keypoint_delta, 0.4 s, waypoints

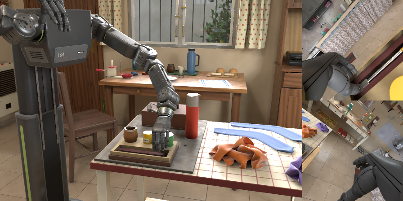R -268 21 835, 0 100 0, 88 0 -48, 81, tips 13 -10 103, 18 89 104, 3 90 105, -11 90 102, -24 88 86. L 25 461 1023, -1 99 -13, 30 13 94, 25, tips 13 -17 105, 18 -55 106, 4 -55 106, -11 -48 102, -23 -50 92. Base. Camera 1305, 0 26 96, 100 0 0

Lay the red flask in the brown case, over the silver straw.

R500500500500500499500500499 L500486500498498495501500506t500494500i499500499m500500500r500492500l500492500 B500500500
